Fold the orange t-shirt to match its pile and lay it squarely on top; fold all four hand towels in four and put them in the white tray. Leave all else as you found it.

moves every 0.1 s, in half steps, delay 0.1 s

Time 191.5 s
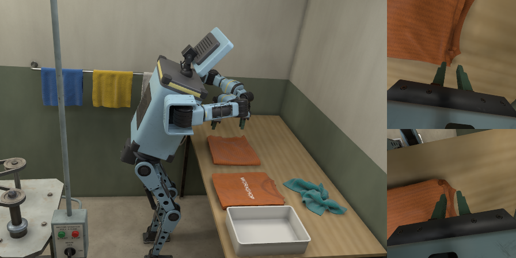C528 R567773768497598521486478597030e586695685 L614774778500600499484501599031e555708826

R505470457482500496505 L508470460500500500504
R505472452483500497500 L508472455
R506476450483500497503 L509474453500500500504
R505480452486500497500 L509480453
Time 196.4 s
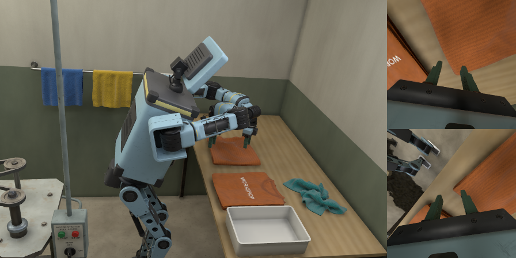C528 R560765694500600499552501585044e575683624 L611765703501600499550500586045e553704754

R507506501500538500500 L511504500500538500500
R507504501500538500500e497492503 L511504500501538499500
R507504501500536500503 L510504501501536499500
R507504501500536500500 L510504501500536500500
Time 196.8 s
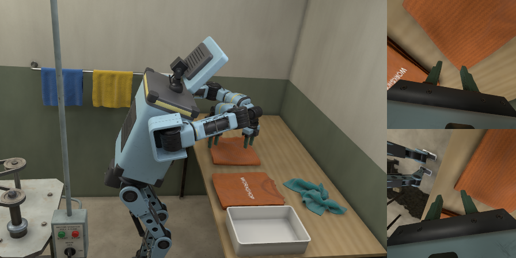C528 R562766694500600499574501567047e575682624 L613766703500600500573500569045e554705753

R507504501500538500500 L511504500500538500503
R507506501500538500500 L511506500501538499500
R509506503501538499500 L511504500501538499500
R507506501499538499500 L510506501500538500500e504496493
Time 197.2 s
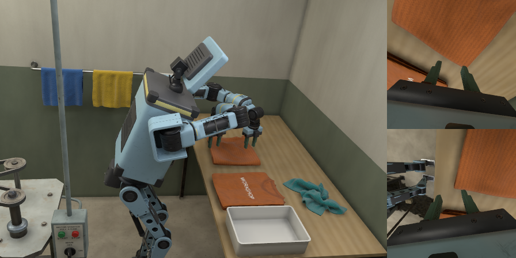C528 R563767694500600499590500544047e575682624 L615767703500600500589500545048e555706751

R508504500499536499500 L510506501500536500500
R508506500500536500500 L511504503501536499500
R507506501500538500503 L510506501501538499500
R507506501500538500500 L511506500500538500500
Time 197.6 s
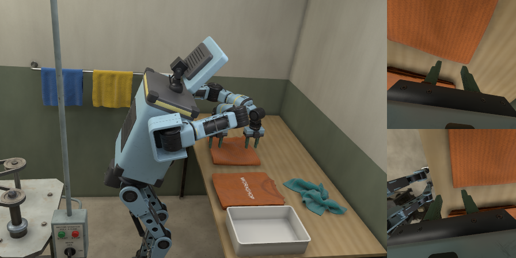C528 R565768694500600499599500513050e574683625 L618768704501600499599500515048e556705749

R507506501500538500500 L510506501500538500500
R509506503500538500500 L511506503500538500500
R507506501501536499500 L511506503501536499503
R507508501501536499500 L510506501501536499500
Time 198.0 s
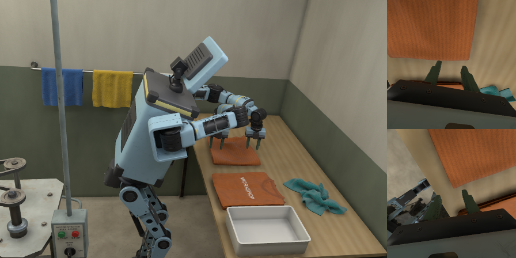C528 R567769695500600499599500488050e574683625 L620769704500600499600500490048e557706747

R508508500500538500500e496494507 L510508501500538500500
R507508501500538500500 L511508500500538500500e504498490
R510508501499536499500 L510508501501538499500e504496490
R510508501499536499500 L511508503501536499500e503500491
